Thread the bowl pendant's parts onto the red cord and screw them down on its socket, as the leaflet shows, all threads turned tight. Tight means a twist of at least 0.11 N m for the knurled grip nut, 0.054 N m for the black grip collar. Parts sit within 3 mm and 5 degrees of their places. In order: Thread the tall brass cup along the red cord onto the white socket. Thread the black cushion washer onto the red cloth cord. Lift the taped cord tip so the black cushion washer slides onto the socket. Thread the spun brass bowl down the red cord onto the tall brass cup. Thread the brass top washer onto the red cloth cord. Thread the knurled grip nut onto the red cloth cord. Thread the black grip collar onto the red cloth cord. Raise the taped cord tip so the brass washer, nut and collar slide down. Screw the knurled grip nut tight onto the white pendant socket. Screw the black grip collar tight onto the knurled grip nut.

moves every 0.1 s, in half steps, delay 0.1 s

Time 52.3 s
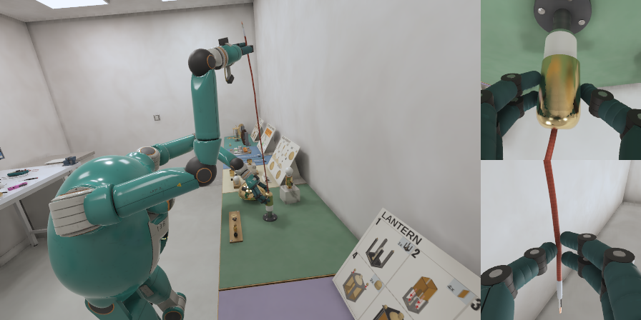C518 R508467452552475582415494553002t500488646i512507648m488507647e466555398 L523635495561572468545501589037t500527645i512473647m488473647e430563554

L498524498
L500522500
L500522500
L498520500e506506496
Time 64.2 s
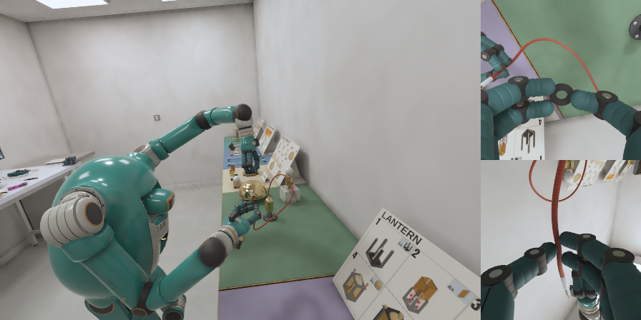C518 R502599416549496587413503549002t500488646i512507648m488507648e414647374 L507578444511598483537512592014t500518630i512487631m488486630e454530514

L520478441496488496500
L510488465
L503496488
hold
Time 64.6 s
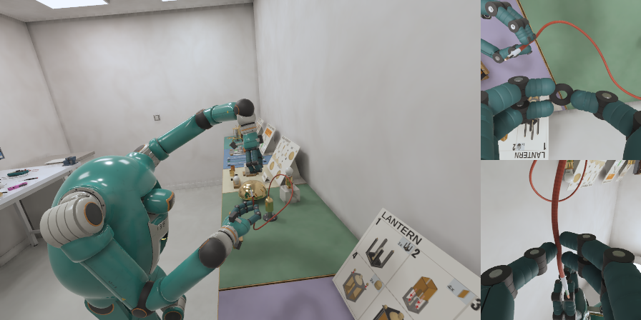C518 R502599416549496587413503549002t500488646i512507648m488507648e414647374 L510574434514597482531513594014t500518630i512487631m488486630e456528503

L500502502500500500500
hold
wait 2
L502502500
hold
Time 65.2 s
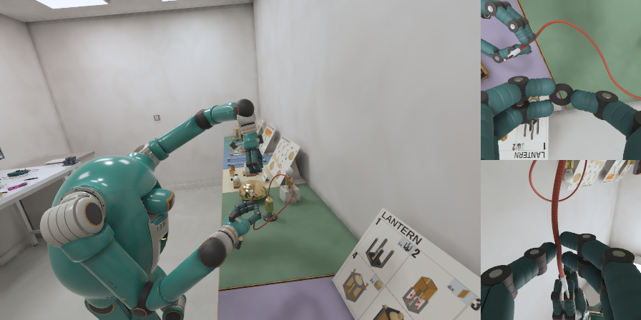C518 R502599416549496587413503549002t500488646i512507648m488507648e414647374 L510574434514597482531513594014t500518630i512487631m488486630e456528503

hold
hold
L487500481502498500500
L474502460504498500500
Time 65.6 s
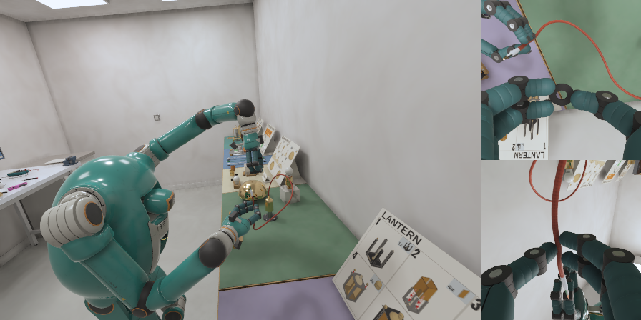C518 R502599416549496587413503549002t500488646i512507648m488507648e414647374 L510574434514597482531513594014t500518630i512487631m488486630e456529503

L471502452504498502500
L473502454504498502500
L473502456504500500500
L472504458504500500500
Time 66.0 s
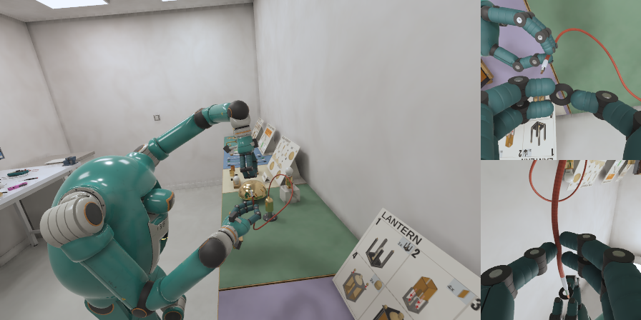C518 R502599416549496587413503549002t500488646i512507648m488507648e414647374 L504575424513598486529510595014t500518630i512487631m488486630e456527496

L484502473
hold
hold
hold
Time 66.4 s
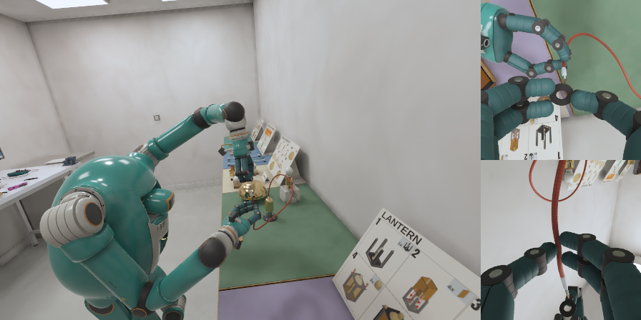C518 R502599416549496587413503549002t500488646i512507648m488507648e414647374 L501575419513598487529509595014t500518630i512487631m488486630e456526492

hold
L498512502498500502500
L498526504496500502500
L500530504e501506510
